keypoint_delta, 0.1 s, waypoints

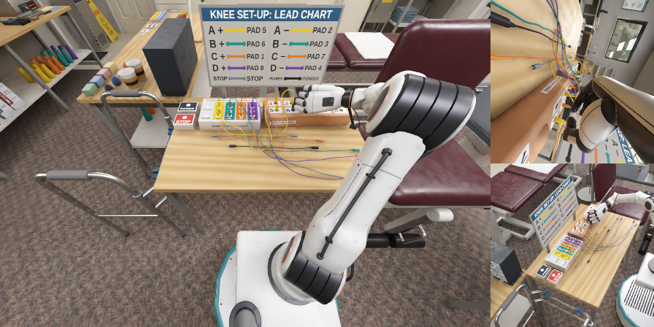R 258 498 709, -28 44 85, -95 -2 -30, 3, tips 25 49 154, 26 84 156, 9 61 105, -14 59 89, -31 56 80. Base. Head 0 54. Camera 625, 0 81 58, 100 0 0

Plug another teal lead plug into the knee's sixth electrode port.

R532473457503545472498550462t500500500i500500500m500500500r500500503l500500503 B500500500 E497498
